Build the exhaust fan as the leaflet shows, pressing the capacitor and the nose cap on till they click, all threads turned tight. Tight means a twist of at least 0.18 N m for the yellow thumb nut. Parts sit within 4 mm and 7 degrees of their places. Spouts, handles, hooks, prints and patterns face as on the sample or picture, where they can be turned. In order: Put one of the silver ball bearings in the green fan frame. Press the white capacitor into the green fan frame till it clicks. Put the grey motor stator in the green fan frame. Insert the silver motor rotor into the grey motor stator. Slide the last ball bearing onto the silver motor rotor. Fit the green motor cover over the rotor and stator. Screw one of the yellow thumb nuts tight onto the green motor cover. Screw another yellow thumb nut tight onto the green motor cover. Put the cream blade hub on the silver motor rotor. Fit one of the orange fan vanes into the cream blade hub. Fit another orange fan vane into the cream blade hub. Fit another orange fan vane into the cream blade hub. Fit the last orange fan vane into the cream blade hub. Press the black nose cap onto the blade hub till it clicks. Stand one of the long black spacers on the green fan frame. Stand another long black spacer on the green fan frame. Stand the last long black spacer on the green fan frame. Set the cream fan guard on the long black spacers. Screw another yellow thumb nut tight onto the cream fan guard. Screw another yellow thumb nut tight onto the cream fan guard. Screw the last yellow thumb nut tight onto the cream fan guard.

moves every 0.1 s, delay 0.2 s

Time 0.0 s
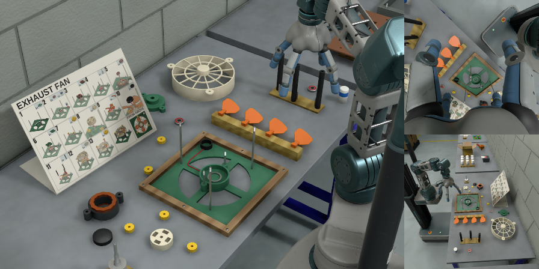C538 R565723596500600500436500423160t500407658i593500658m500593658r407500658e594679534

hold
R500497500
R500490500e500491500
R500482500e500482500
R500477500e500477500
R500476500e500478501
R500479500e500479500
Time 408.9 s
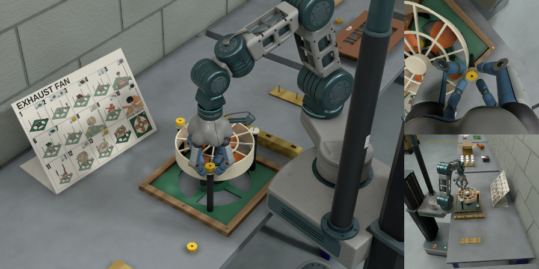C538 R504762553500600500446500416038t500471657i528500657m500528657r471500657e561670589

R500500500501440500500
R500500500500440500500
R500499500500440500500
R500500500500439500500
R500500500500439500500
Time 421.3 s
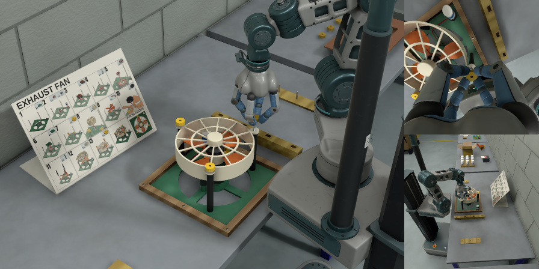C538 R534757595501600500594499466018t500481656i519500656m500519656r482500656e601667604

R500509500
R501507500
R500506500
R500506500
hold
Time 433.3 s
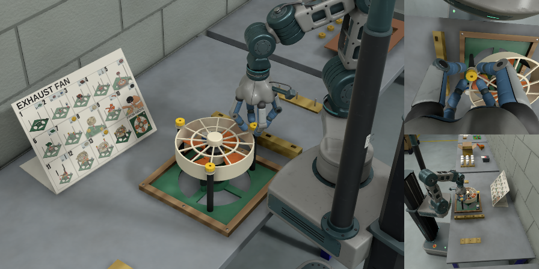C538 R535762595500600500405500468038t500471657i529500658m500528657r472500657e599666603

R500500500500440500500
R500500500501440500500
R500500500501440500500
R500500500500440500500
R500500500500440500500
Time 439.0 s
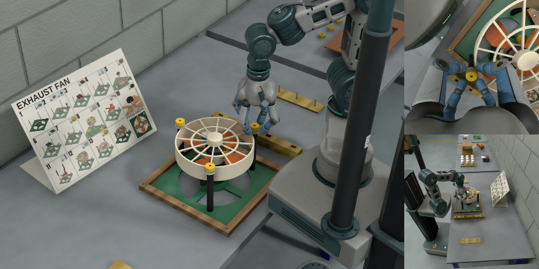C538 R534762595500600500410500544038t500471657i528500657m500528658r472500657e599666602

R500500500500439500500
R500500500501440500500
R500500500500440500500
R500500500500440500500
R500500500500440500500
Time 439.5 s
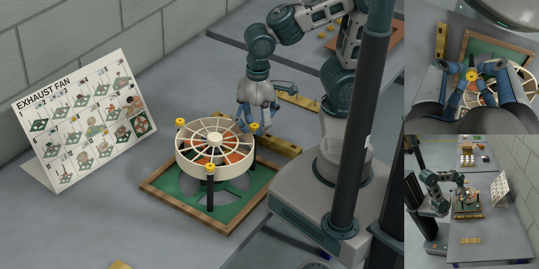C538 R534762595500600500415500448038t500471657i528500657m500528658r472500657e599666603

R499500500500440500500
R500499500500440500500
R501500500500440501500
R500500500500440501500
R500500500500440500500
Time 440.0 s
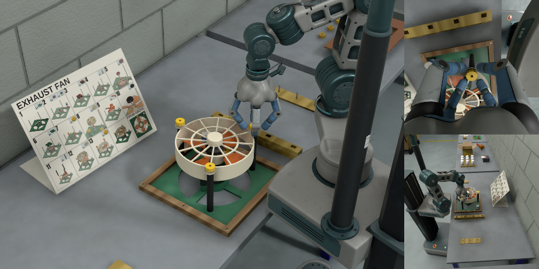C538 R535762595500600499519499402038t500471657i528500657m500528658r472500657e600667604

R500500500501440500500t500504500i497500500m500497500r503500500
R500500500501440500500t500503499i495500499m500495499r504500499
R500500500500444500500t500504500i496500500m500495500r504500500
R500500500500464500500t500505500i495500500m500495500r505500500
R500500500500490500500t500503499i496500498m500495498r504500498
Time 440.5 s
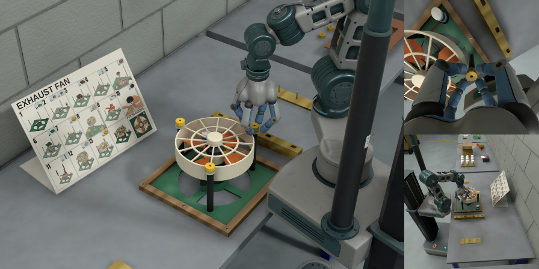C538 R534762595500600500592500462032t500474657i525500657m500525657r474500657e599667604

R500499500500522500500t500504500i496500500m500496500r503500500e500497498
R500500500500547500500t500504501i496500501m500496501r503500501
R501500500500559500500t500503501i498500501m500502501
R499500500500561500500t500499500i501500500r500500501
R500501500500560500500t500504498i495500497m500494497r504500498
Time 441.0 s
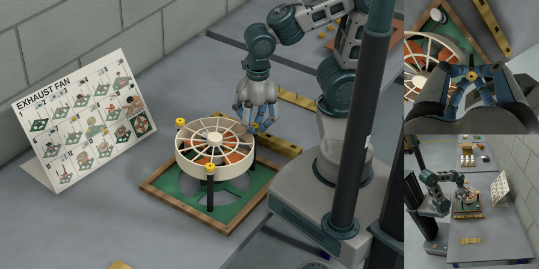C538 R535762595500600500574500432022t500480658i520500658m500521658r479500658e599666604

R500501500500560500500t500507496i488500494m500487494r510500494
R500500500500560500500t500510495i484500492m500483492r514500492
R500499500500560500500m500486493
R500499500500561500500
R500499500500561500500
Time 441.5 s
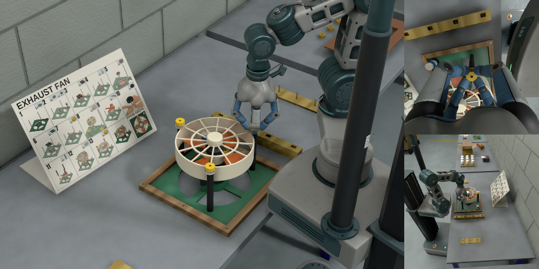C538 R535762595500600500473500404019t500481657i519500656m500519657r481500656e599666603

R500499500500560500500i487500494
R500499500500560500500e500498495
R500499500500560500500
R500499500500560500500
R500499500500560500500
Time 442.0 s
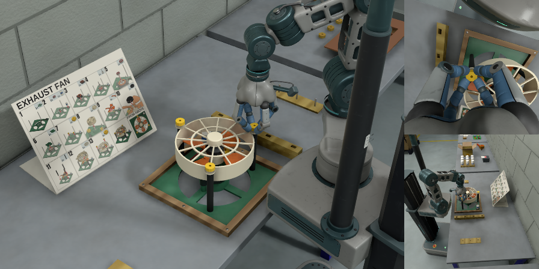C538 R535762595500600500405500470019t500481656i519500656m500519657r481500656e599666603

R500499500500561500500
R500499500500561500500
R500499500500560500500
R500499500500560501500
R500499500500560501500
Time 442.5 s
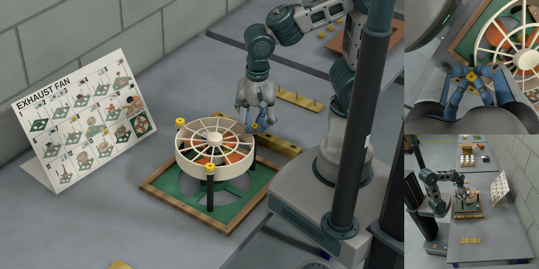C538 R534762595501600500431500572019t500481656i518500656m500519656r481500656e599666601

R500499500500560500500
R500499500500560500500e501501494
R500499500500560500500
R500499500500561500500
R500499500500560500500
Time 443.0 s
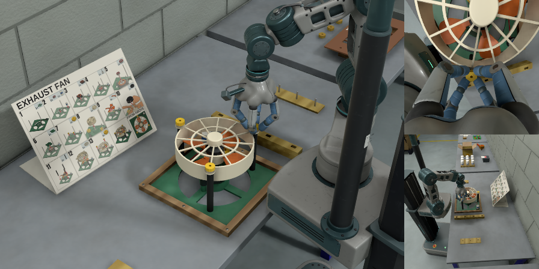C538 R534762595500600500533500595019t500481656i518500656m500519656r481500656e599666600

R500499500500556501500
R500499500500536501500
R500499500500514500500
hold
hold
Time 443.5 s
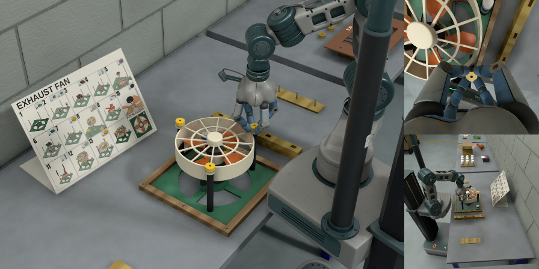C538 R534762595500600500593500536019t500481656i518500656m500519656r481500656e600666598

hold
Ri487499493m500487494r513499493
hold
R500498499
hold
Ri486499493r513499493
Ri486499493r513499493
Ri486499493r513499493
Rt500504498i493499497m500493497r507499497
Rt500499500i500500499m500499500r499500500
R500498500500486500500t500498500i502500500m500502500r498500500
R500499500500463500500t500496500i504500500m500504500r496500500
R500500500500447500500t500493500i507500500m500507499r493500500
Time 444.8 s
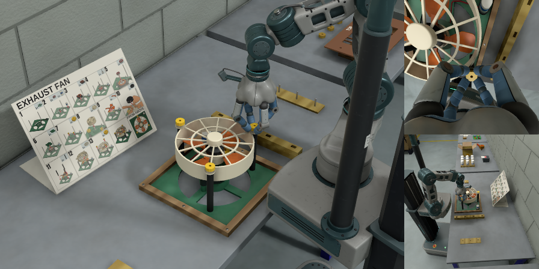C538 R534762595500600500593500536020t500481657i520500657m500520657r480500656e600666598

R500500500500441500500t500493500i508500500m500508499r492500500
R500500500500440500500t500495501i505500501m500505501r495500501
R500500500500440499500m500502501
R500500500500440499500
R500500500500440500500
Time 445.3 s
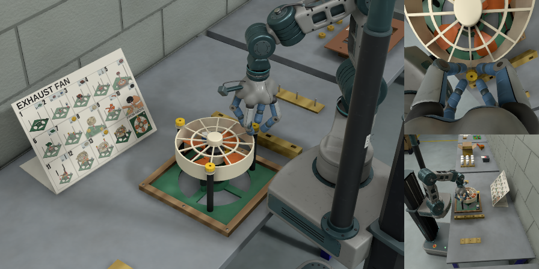C538 R534762594500600500520500598037t500472657i528500657m500528657r472500657e599666601

R500500500500440500500
R500500500500440500500
R500500500500440500500
R500500501500440500500
R500500500500440500500
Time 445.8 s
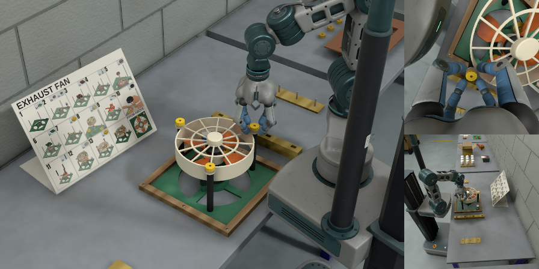C538 R534762594500600500422500562038t500471658i528500658m500528658r471500657e599666602

R500500500500440500500
R500500500501440500500
R500500500501440500500
R500500500500440500500
R500500500500440500500
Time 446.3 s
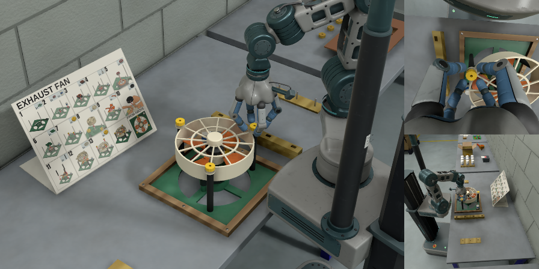C538 R534762595500600500409500458038t500471658i528500658m500528658r471500657e599666603

R500500500500440500500
R500500500501440500500
R500500500501440500500
R500500500500440500500
R500500500500439500500
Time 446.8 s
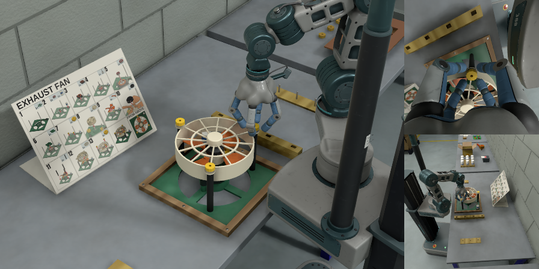C538 R534762595500600500486500401038t500471658i528500658m500528658r471500657e599666604

R500500500500440500500
R500499500500440500500t500503499i496500499m500496499r503500499
R500499500500440500500t500508497i488500496m500489496r511500496
R500500500500453501500t500511500i489500500m500490500r510500500
R500500500500476501500t500501500i497500499m500498499r502500500
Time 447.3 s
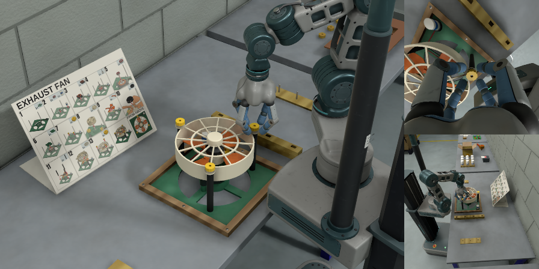C538 R534762595500600500588499452035t500473657i527500657m500527657r473500657e599667604

R500500500500493500500t500503498i492500496m500492496r507500497
Rt500508494i483500490m500483490r515500491
R499500500500514500500t500511494i481500489m500481490r518500490
R499499500500538500500t500507497i486500492m500486493r513500493
R499499500500554500500t500504498i488500494m500489495r510500495e499497498
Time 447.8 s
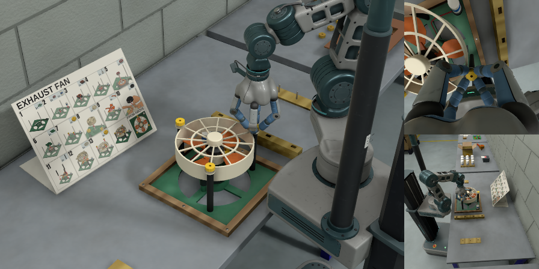C538 R535762595500600500599500483020t500480655i519500655m500519655r480500655e599667604

R499499500500560500500t500506497i486500493m500487493r513500493
R500499500500561500500t500507496i484500491m500484491r515500492
R499499500500560500500t500509496i483500490m500483491r516500491
R500499500500560500500t500508496
R500499500500561500500
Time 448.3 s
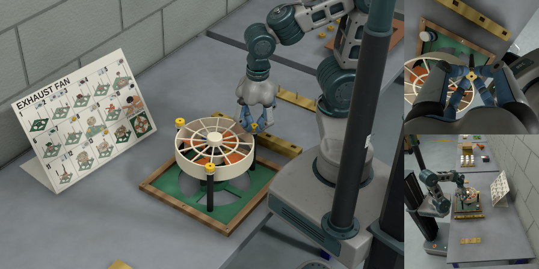C538 R534762595500600500537500407019t500481654i519500655m500519655r481500655e599666604

R500499500500561500500
R500499500500560500500i483500491
R500499500500560500500
R500499500500561499500e499499495
R500499500500561499500t500503499i491500496m500491496r509500496
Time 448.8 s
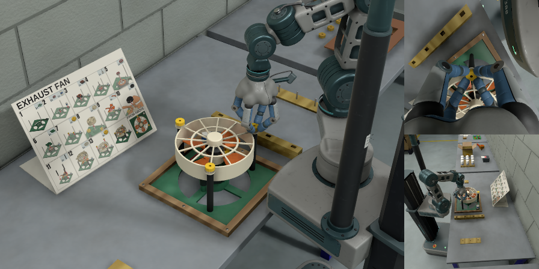C538 R534762595500600500443500418018t500481654i518500655m500518655r481500655e599666604

R500499500500561500500t500504498i489500494m500491495r510500495
R500500501500548500500t500506497i488500493m500488493r513500493
R501500501500525500500t500508496i485500492m500486492r515500492
Rt500509496i484500491m500485492r516500491
hold
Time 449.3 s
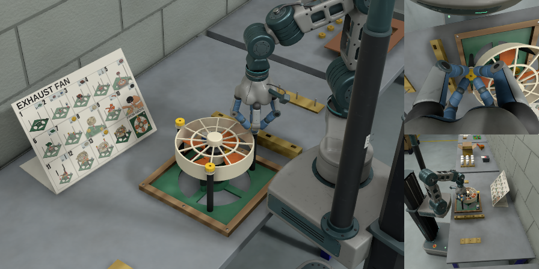C538 R534762594500600500400500507019t500480655i518500655m500518654r481500655e599666602

hold
R500501500500525500500t500511495i480500489m500481489r519500489
R500501500500546500500t500512494i479500488m500480488r520500488
R501501500500536500500
Rt500511494i480500488m500481489r519500489
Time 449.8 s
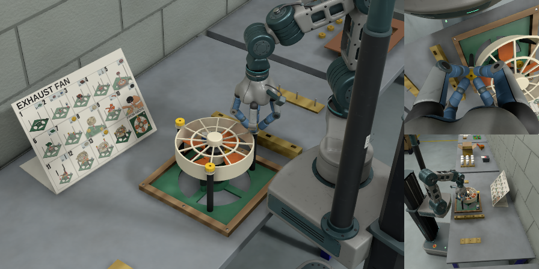C538 R534762595500600500406500535018t500481654i518500654m500517654r481500654e599666602

R501503500500503500500t500507497i487500493m500489495r512500495
Ri488500494m500488494r513500494
R501504500500505500500t500506498i487500493m500487493r514500493
R501504500500525500500i486500492m500486492r515500492
R501504500499546500500t500507496i485500491m500485491r516500491
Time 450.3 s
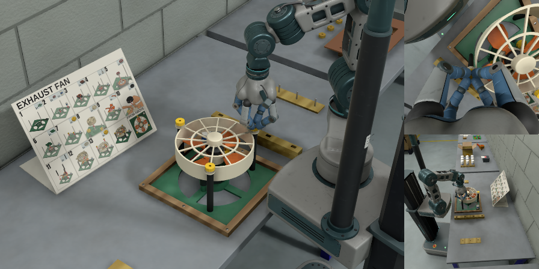C538 R534761595500600500416500554008t500486652i513500652m500513652r485500652e600666602

R501505500499558500500t500508496i484500490m500484490r517500490
R501505500500557499500t500508496i483500490m500484490
R500505499500537499500t500509495i482500488m500483489r518500489
Ri481500488m500481488r519500488
Rt500510494i480500487m500480487r520500487
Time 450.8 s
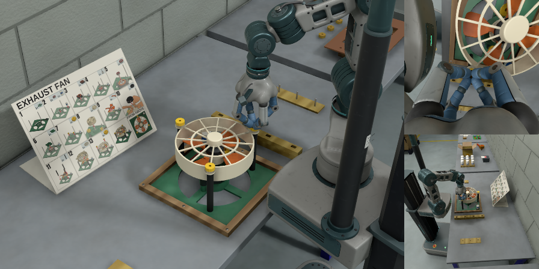C538 R534761595500600500483500598008t500486652i512500652m500512652r486500653e600666601

Rt500511494i479500486m500479486r521500486
R501505499t500512493i478500485m500478485r522500485
R501502499i477500484m500477484r523500484
R501499499
Rt500507496i485500490m500485490r516500490
Rt500497502i501500500m500501500r501500500
Rt500489505i512500505m500512505r489500505
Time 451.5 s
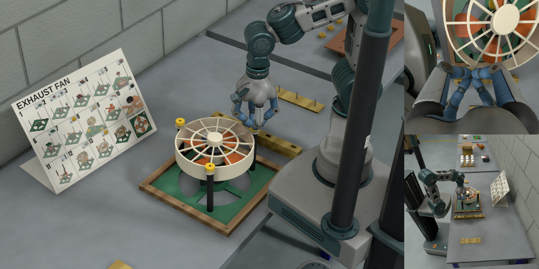C538 R534761595500600500487500599008t500486652i513500652m500512652r486500653e600666601

Rt500487505i515500505m500515505r487500505
Rt500489504
Rt500496501i506500502m500506502
Rr498500500
Rt500501500
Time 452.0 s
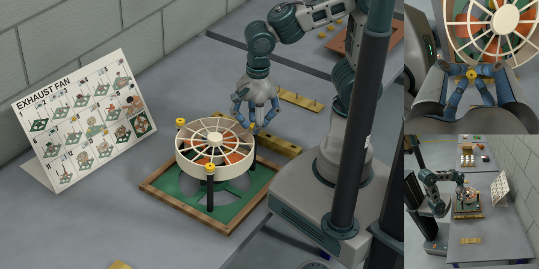C538 R534760595500600500488500599034t500473658i526500657m500526657r474500657e600666601

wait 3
R500491501
R501482504t500494500i505500500m500505500r495500501
R505477514t500487500i513500500m500513500r487500501
R510476525
R514476534
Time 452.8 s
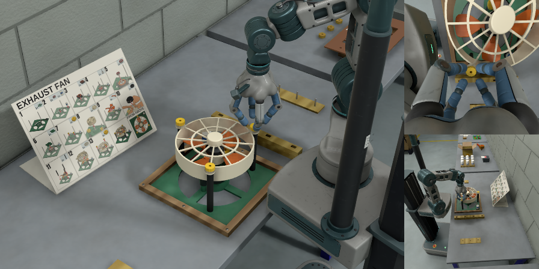C538 R535757595500600500488500599036t500473658i527500658m500527658r473500657e602666601

R516478538
R517482541
R517486541
R514493533
R510500523
